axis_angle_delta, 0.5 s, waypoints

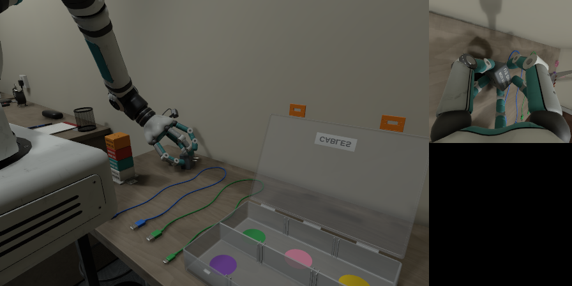R 598 175 799, 24 -68 -69, -82 -52 22, 47, tips 0 -31 146, 30 -9 146, 19 26 146, -18 26 147, -30 -10 146. Base. Camera 14 -338 1120, 77 54 -35, 56 -83 -4

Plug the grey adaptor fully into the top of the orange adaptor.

position: -0.2 0.2 3.2; rotation: 0.33 -0.83 -0.45 9.3; gripper: 3.2; thumb: 0.0 0.7 -0.3; index: -0.9 0.2 -0.3; middle: -0.6 -0.7 -0.3; ring: 0.6 -0.9 -0.4; little: 0.9 0.3 -0.3
base: 0.1 -0.1 0.0
